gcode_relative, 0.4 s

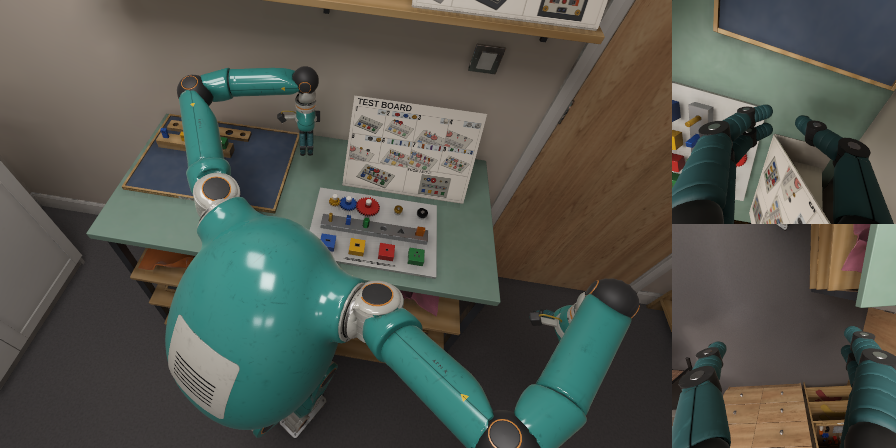R 272 -555 1013, 0 0 -100, 89 46 0, 126, tips 0 -75 146, 12 74 147, -12 74 147. L 468 270 961, -2 -1 -100, 74 67 -2, 25, tips 0 21 146, 12 -20 147, -12 -20 147. Base. Camera -256 -343 1824, 50 33 -80, 60 -79 5

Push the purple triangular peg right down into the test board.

T2 G91 G1 X-23.1 Y113.1 Z-0.1 A0.1 B-0.4 C3.5 S24.8
